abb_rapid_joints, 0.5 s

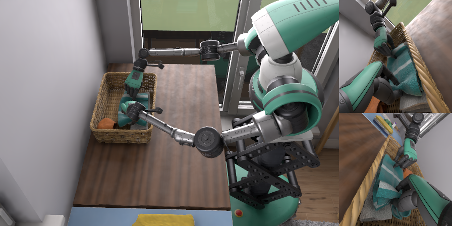R joints 61 29 -37 55 88 -70 -76, 646 -182 47, 18 13 -97, 22 96 17, 0, tips 15 38 124, 16 61 126, 6 45 63, -10 43 56, -22 42 51. L joints 74 13 -70 53 93 -48 -55, 644 -44 49, 19 -12 -97, -22 96 -16, 7, tips 15 -21 124, 18 -42 122, 6 -45 63, -10 -43 56, -22 -42 51. Torso joints 228. Base. Camera 447 965 1141, 2 -69 -72, -100 -2 0
T_ROB_R: MoveAbsJ [60.6,28.7,-37.5,55.3,87.7,-70.1,-76.2], vmax, fine, tool0;
T_ROB_R: g_MoveTo 0.1;
T_ROB_R: Set_thumb [14.6,37.7,123.6];
T_ROB_R: Set_index [15.9,61.0,125.5];
T_ROB_R: Set_middle [6.3,44.7,62.5];
T_ROB_R: Set_ring [-10.0,43.0,56.1];
T_ROB_R: Set_little [-21.6,41.6,51.0];
T_ROB_L: MoveAbsJ [74.5,12.9,-70.4,53.3,92.9,-47.8,-54.5], vmax, fine, tool0;
T_ROB_L: g_MoveTo 7.3;
T_ROB_L: Set_thumb [15.0,-21.2,124.2];
T_ROB_L: Set_index [18.4,-41.8,122.3];
T_ROB_L: Set_middle [6.4,-45.2,62.6];
T_ROB_L: Set_ring [-10.1,-43.3,55.6];
T_ROB_L: Set_little [-21.9,-41.7,50.8];
Set_torso [227.6];
Set_base [0.0,0.0,0.0];

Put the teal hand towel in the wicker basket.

T_ROB_R: MoveAbsJ [60.9,29.6,-37.8,56.3,86.7,-70.6,-75.2], vmax, fine, tool0;
T_ROB_R: g_MoveTo 29.0;
T_ROB_R: Set_thumb [15.3,13.4,124.3];
T_ROB_R: Set_index [15.0,79.7,125.1];
T_ROB_R: Set_middle [6.3,42.7,71.0];
T_ROB_R: Set_ring [-9.9,40.4,65.3];
T_ROB_R: Set_little [-20.7,39.6,58.3];
T_ROB_L: MoveAbsJ [75.2,14.1,-71.1,54.8,91.6,-48.5,-52.5], vmax, fine, tool0;
T_ROB_L: g_MoveTo 26.0;
T_ROB_L: Set_thumb [14.8,-16.1,124.0];
T_ROB_L: Set_index [15.3,-74.3,124.8];
T_ROB_L: Set_middle [6.4,-43.5,70.8];
T_ROB_L: Set_ring [-10.0,-40.7,61.8];
T_ROB_L: Set_little [-20.7,-39.3,59.2];
Set_base [0.0,0.2,0.0];
